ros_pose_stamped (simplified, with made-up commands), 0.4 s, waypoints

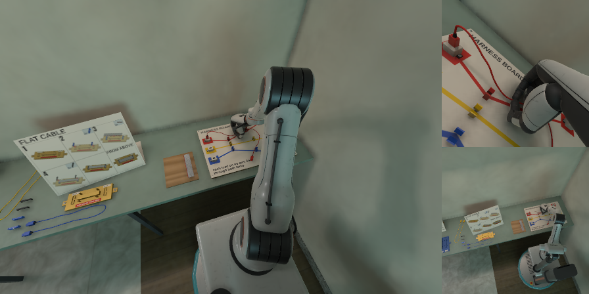R 663 -164 810, 0 0 -100, 99 13 0, 0, tips 25 55 155, 27 74 156, 9 62 103, -14 57 91, -30 56 82. Base. Camera 13 134 1580, 59 -18 -79, -29 -96 0
pose: {position: {x: 0.6634, y: -0.1640, z: 0.8100}, orientation: {x: 0.659, y: 0.752, z: -0.001, w: 0.001}}
gripper: {position: 0.0000}
thumb: {thumb_x: 0.0248, thumb_y: 0.0553, thumb_z: 0.1548}
index: {index_x: 0.0268, index_y: 0.0736, index_z: 0.1564}
middle: {middle_x: 0.0093, middle_y: 0.0616, middle_z: 0.1031}
ring: {ring_x: -0.0138, ring_y: 0.0572, ring_z: 0.0912}
little: {little_x: -0.0300, little_y: 0.0562, little_z: 0.0821}
base: {forward: 0.0000, left: 0.0000, turn_left: 0.000}

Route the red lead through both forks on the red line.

pose: {position: {x: 0.6439, y: -0.1464, z: 0.8299}, orientation: {x: 0.680, y: 0.733, z: 0.003, w: 0.009}}
thumb: {thumb_x: 0.0255, thumb_y: 0.0636, thumb_z: 0.1511}
index: {index_x: 0.0283, index_y: 0.0663, index_z: 0.1526}
middle: {middle_x: 0.0093, middle_y: 0.0612, middle_z: 0.0954}
ring: {ring_x: -0.0137, ring_y: 0.0577, ring_z: 0.0849}
little: {little_x: -0.0292, little_y: 0.0578, little_z: 0.0770}
base: {forward: 0.0000, left: -0.0001, turn_left: 0.000}
